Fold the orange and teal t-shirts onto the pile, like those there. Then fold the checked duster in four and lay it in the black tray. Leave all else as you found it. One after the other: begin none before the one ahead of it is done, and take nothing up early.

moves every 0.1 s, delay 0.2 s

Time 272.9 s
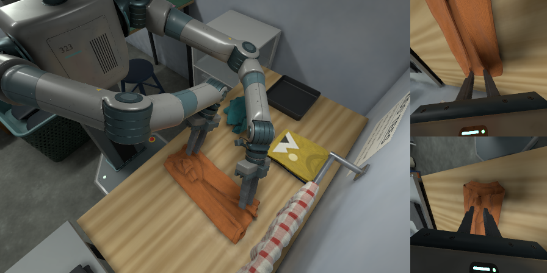C555 R486687364470588463575546548028e454593331 L534691314489582444575544550028e535628437

R486486494506518486500 L491480537506518490500
R484488493506519487500 L489481539506519490500
R482489492506518487500 L487483540506518490500
R481490491506517487500 L485484540506518491500
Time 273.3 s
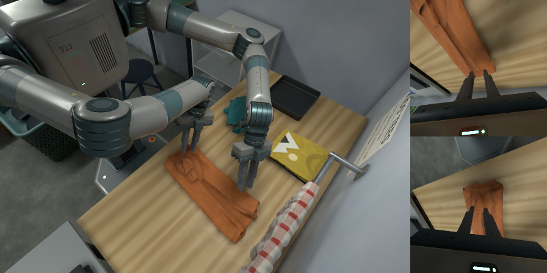C555 R482681362481595473589528536028e447585318 L533682327491587452588530536028e539619444

R481492490506516488500 L483486538506517491500
R481493490506516489500 L482488537505516492500
R481495490505515490500 L481491535505514492500
R482496490504513491500 L481493533504513493500
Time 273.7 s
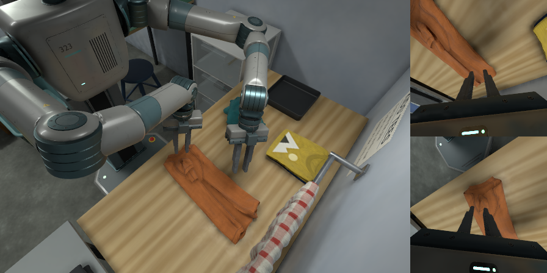C555 R476678360492598483598511517028e437582305 L528677340492591459597517518028e541614453

R483497491504512491500 L482495530504512494500e502489513
R484497491504511492500 L482496527504511494500
R485498491504510493500 L483497525504510495500
R486498492503509494500 L483497523503509495500
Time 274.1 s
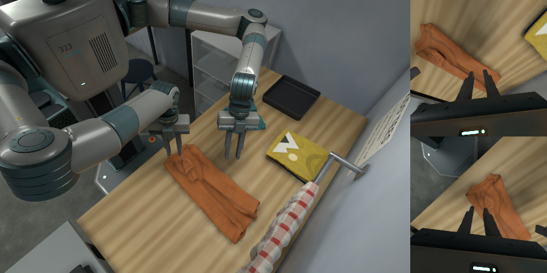C555 R470677356502599489600498501028e428581295 L522674352494593465600507502028e542610460

R490499495502506496500 L488498516502507497500
R494499498
L498499502501501500500
hold
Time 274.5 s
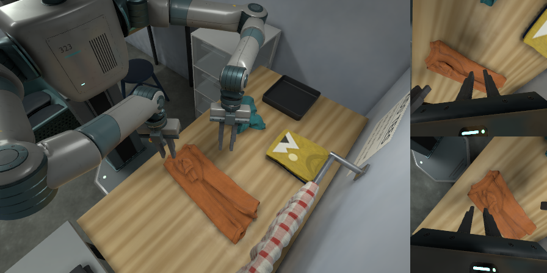C555 R466676354509599492599490490028e421582289 L517674360496595468600501491028e543608464

hold
R497500501501503498500 L492499504500503498500
R495500502502507497503 L485500509501507496503
R493501503503511496500e494504495 L479501513501510495500
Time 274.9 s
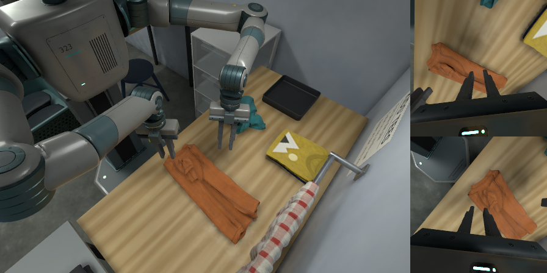C555 R465676353509599492599490489028e420582288 L517674361496595469600501490028e543608464

R493502503503513495500 L476501515501512494504
R493504503504515495500 L473503517501514494500
R492506504505517494500 L469505518502516493500
R492508505505518493500 L466508519502517492500
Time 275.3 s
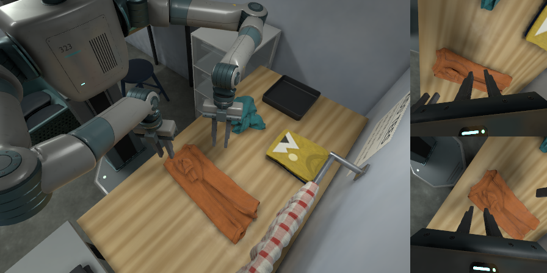C555 R464677354512599494597486478031e419583287 L512674365498595470598496480032e543607464

R492510506506520492503 L464510520502519491504
R492512506506520492500 L463512520502519491500
R492514506506520493500 L464514519502519491500
R493517506504519493500 L465518518501517491500e499510486
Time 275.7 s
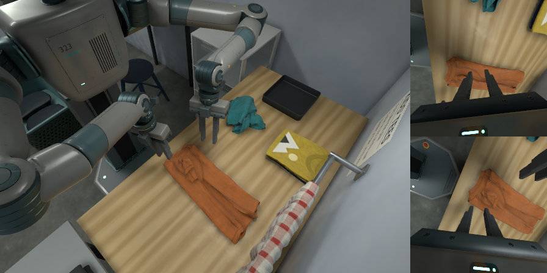C555 R462679356519598496588481457034e416589284 L501677371501596472591488461036e542609464

R495519506503517494500 L468521516500515492503
R497521507502514494500e502530503 L471525514499512493500
R499523508501511495500e505529506 L474527512499510494500
R500523507501509496500 L477528510499509495500
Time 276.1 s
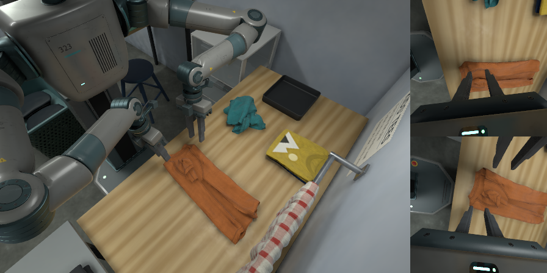C555 R460685358527596497574477437034e414600283 L490683378506596472579479443039e542612459

R500521507501508497500 L480525508499507496500
R499514504 L486517505499505497500
R499506502500503498500 L493508503
R499501501500501499500
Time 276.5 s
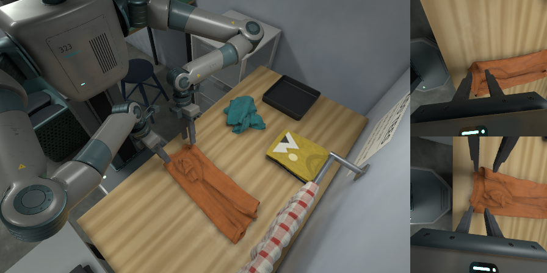C555 R460693360531595495565475428034e415610285 L482692381508595470571473435039e540621456

hold
L499499500
hold
hold
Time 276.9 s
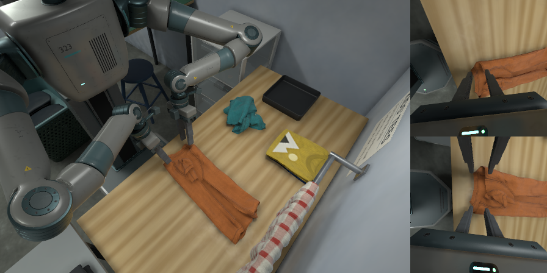C555 R460695361532595494563474426034e415613286 L480695382509595469569472433039e539623455

hold
L500499500
hold
R499499500
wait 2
R499508499503499503500 L501508499503501503504
R499516499506498507500 L503516498506501507507
R499523498509498510500 L505523497508502510500
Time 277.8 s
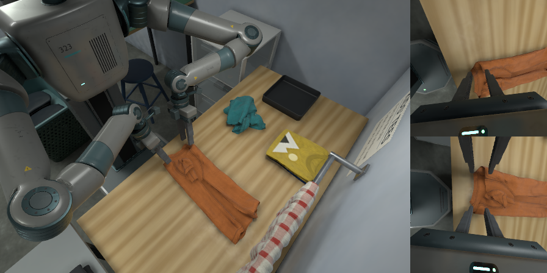C555 R460695361532595494563474426034e415612286 L480695382509595469569472433039e539623456

R500523499509498510500e489503493 L505523496508502510500
R499516499507499507500 L503516498506502507500
hold
L499501500501500501500
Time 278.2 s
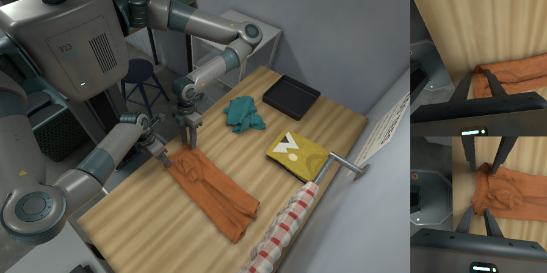C555 R460702360522597503566487426034e412614284 L482701381500597477570484430046e540623457

hold
hold
hold
R500500500 L499500500
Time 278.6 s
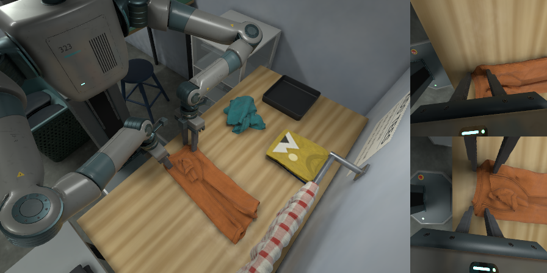C555 R460704360520598506567491426034e411614283 L482703381496598480570488429046e540623457

R500501501 L499501500
L499502500
R499501501 L499503500
R499501500 L499503500
L499504499
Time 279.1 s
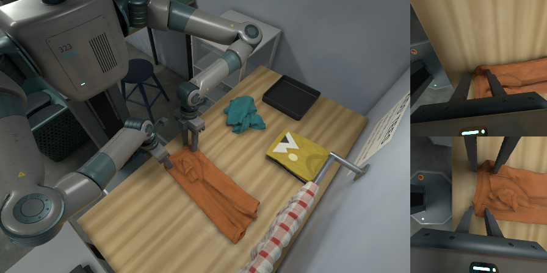C555 R460704360520598506567491426034e411614283 L482704381496598480570488429046e539623457

R500502500
L499503500
L499502500
hold
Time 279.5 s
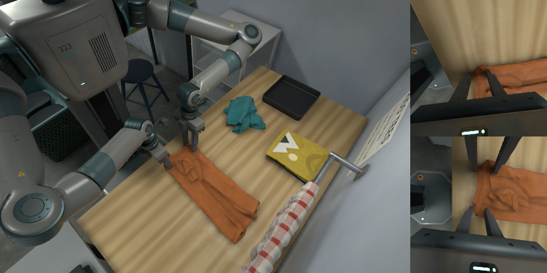C555 R460704360520598506567491426034e411615284 L482704381496598481570489429046e539623457

R500502499 L500502499
R501502499500500500497 L501502498499500499493
R501501498 L502502497
R502501497500500500496 L503502495499500499490
R502501497 L503502495
R502502497500500500495 L503501495500500500494
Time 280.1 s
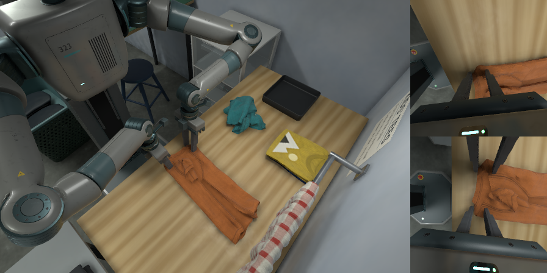C555 R460704360519598506567491426031e411615283 L483704381496598480569488429039e539623457

R502502497 L504501494
R501502498500500500496 L503501495499500500493
R502502498 L503501496
R501502498500500500495 L503501496499500500493
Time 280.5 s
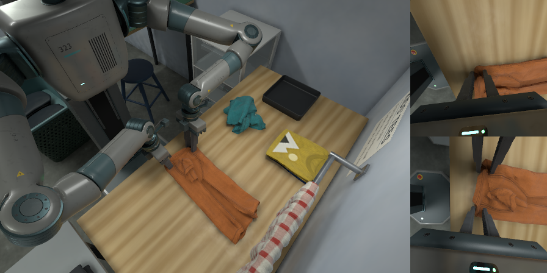C555 R461704359519598506567491426022e411614283 L484705379496598481569489429026e539623456

R502502497 L503501496
R502502497500500500493 L502501497500500500493
R502502497500500500493 L502502498500500500493
L500502499
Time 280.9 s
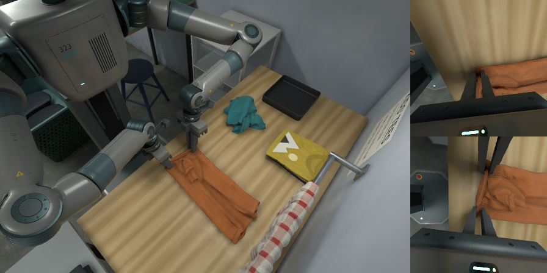C555 R462704358519598505567491426014e411614283 L485704378496598480569488429014e540623456

R499502499
hold
hold
L499503500
hold
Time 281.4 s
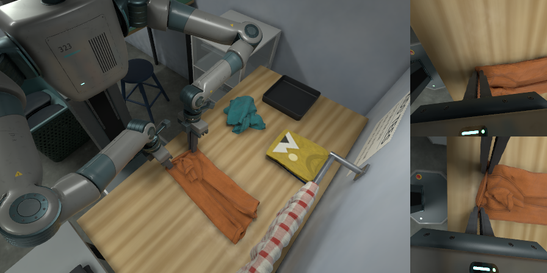C555 R462704358520598506567491426007e410614283 L486704377496598480569488429006e540623456

hold
L499502500
R500503499
hold
L499503500
R499502500
hold
hold
L499502500
hold
hold
L499503500
hold
hold
L499502500
hold
R499503499
L499503500
hold
hold
hold
R499502500
L499502500
hold
hold
L499503500
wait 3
R499503499 L499502500
hold
hold
L499503500
hold
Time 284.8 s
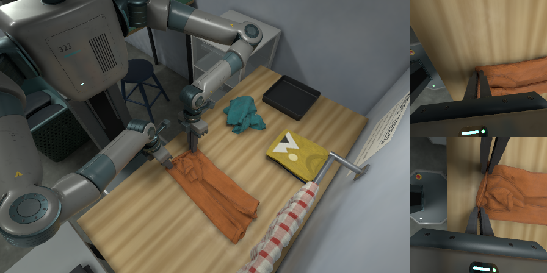C555 R462704358520598506567491426007e410614283 L486704377496598480569488429006e540623456

R499502500
hold
hold
R499503499
hold
L499502500
hold
hold
L499503500
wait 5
R500494498 L500494499
R501485496 L501485497500499499500
R502477495500500499500 L502477495
R503473494500500499490 L502474494500500499490
R504472493499500499500 L504473493500500499500
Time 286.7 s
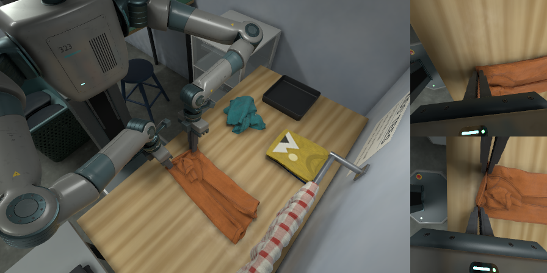C555 R463701357519598506567491426006e410612283 L486702376497598480570488429006e540622456

R506472492 L505473492500500499500
R508472490499501499500e498475496 L507473490
R510473488 L509473489499500499500
R513472485499500499500 L513473486
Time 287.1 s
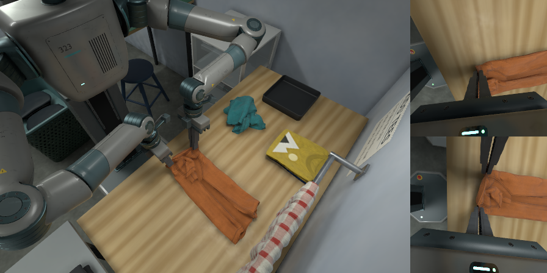C555 R465692354520598505567490426004e409606281 L488693374498598479570487429004e541616454

R517472482499500499500 L516473483499499498500
R521472478499500498500 L520474478499499498500
R524474474499501498500 L523475476
R527476471 L527478473498500498500
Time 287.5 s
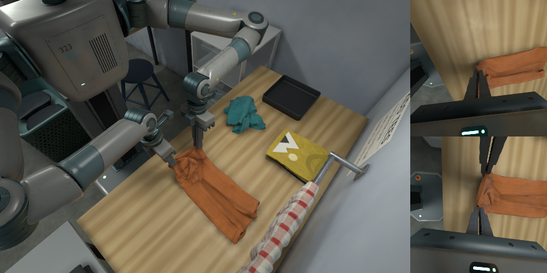C555 R470683349521598504566488426004e408597280 L493684369499598479570485430004e542610452

R529480469498500498500e497484499 L528480471e500486489
R532482468498500498500 L530484470498500498500e499487486
R534485466 L532485468
R535489465499501498500 L534489467498499498500
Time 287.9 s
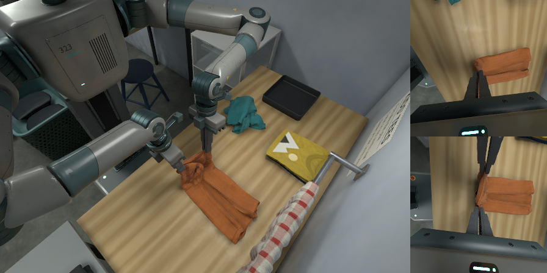C555 R479675339523597503566486426004e406591278 L502676359501597477569483430004e542605449

R536493464498501498500 L535493466
R536498463 L535498465498499498500
R536503464498500498500 L535502466
R535506465498500497500 L533506467498500497500
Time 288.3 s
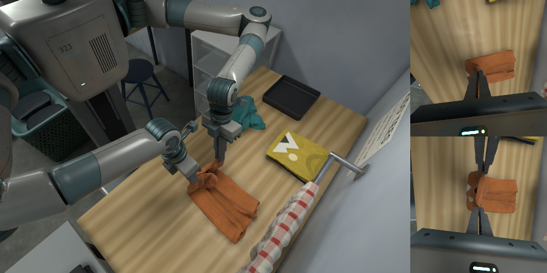C555 R492671326524597501565485426004e406589279 L514673347502597476570482431004e542602444

R533509467e513511507 L532508469
R531511468498501497500e512511507 L530511470498499497500
R529514470e516513508 L528514472498499498500e494506478
R527519473e515517509 L525518475498499498500e493510478
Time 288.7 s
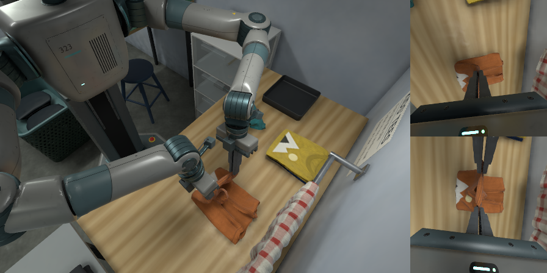C555 R504674314526597500565482426004e409591280 L525675335504597475569479431004e540603437

R524522475498500498500 L523520477
R519524479 L519522481499500498500
R515524483498501498500 L515523484498500498500
R511524486498501498500 L511522487
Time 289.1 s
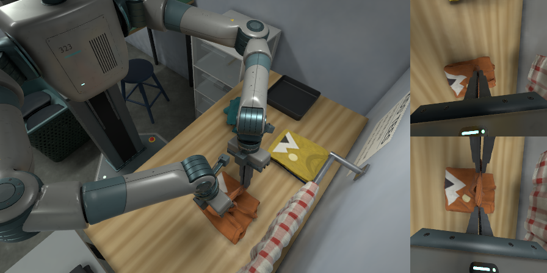C555 R513681304527596499564481426004e414596283 L534682326505596473570478432004e538606430

R509524489 L508522489498499498500
R507524491499500498500 L506523492
R505524492499500498500 L505523493499499498500
R503525493 L504523494
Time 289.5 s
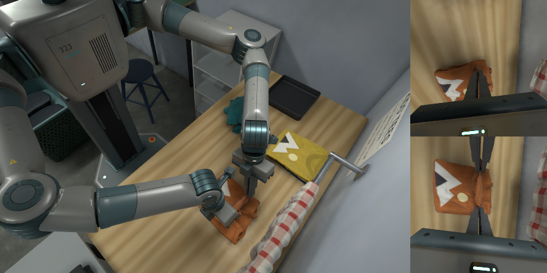C555 R518689299529596497564479426004e417602285 L538690322507596472569475432004e536611425

R502524495 L502522495499500499500
R501517497499501499500 L501515498499500499500
L500508500
hold
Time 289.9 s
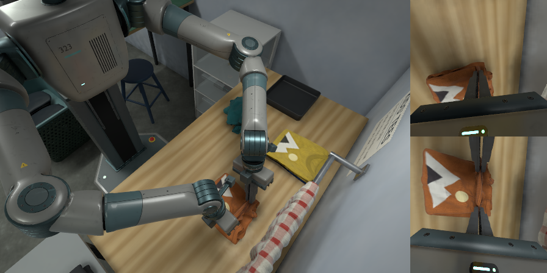C555 R519698297530595496563477426004e418608287 L540698319508595471569474433004e534616423

hold
hold
hold
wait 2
R499499501499500500526 L499498500500500500526
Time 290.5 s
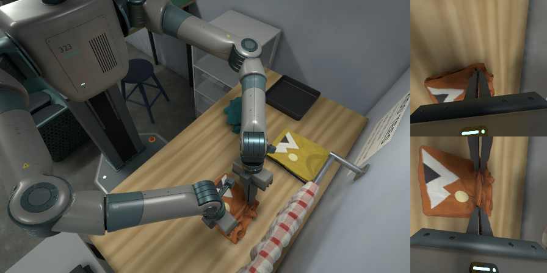C555 R519699296530595496563477426004e418609287 L540700319508595471569473433004e533617423

R499498501500500500500 L499497500
R499496501 L499496500
R499495501 L499495501
R499494500 L499494501
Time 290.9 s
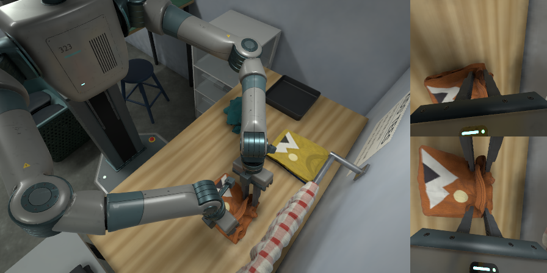C555 R519699297530595495563476426030e418609287 L540699319508595471569474433030e533617423

hold
L500497500
R503499497498500498500 L503499496499500498500
R508499492497500497500 L507499491497500497500
